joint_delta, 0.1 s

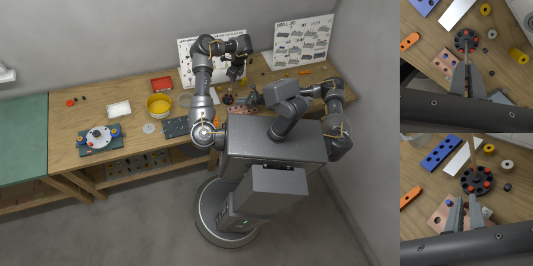R joints 81 21 -114 105 -12 -22 -92, 524 44 77, 32 70 -64, 91 -42 0, 10. L joints 108 8 -115 82 -71 21 36, 579 104 196, 0 0 -100, 80 -60 0, 7. Torso joints 746. Base. Camera -361 281 1244, 48 -1 -88, 7 -100 4

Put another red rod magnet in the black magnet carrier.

R490471506473497496504498 L501500501501499500501494 B500500500
